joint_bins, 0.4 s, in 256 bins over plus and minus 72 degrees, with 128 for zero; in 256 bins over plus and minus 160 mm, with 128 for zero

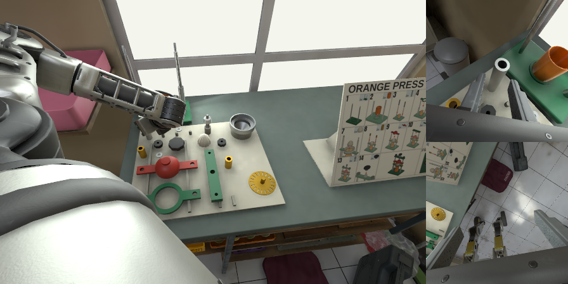R joints 124 33 -109 73 -63 99 -143, 505 -212 407, 0 0 -100, 0 -100 0, 110. L joints 73 80 -110 113 33 -93 -41, 318 530 100, 3 77 -64, 100 -3 0, 36. Torso joints 468. Base. Head 41 48. Camera 99 52 540, 50 44 -74, 66 -75 0

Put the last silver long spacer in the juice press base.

128 128 128 128 128 128 128 255 135 127 115 119 127 139 129 84 127 128 128 128 128 128
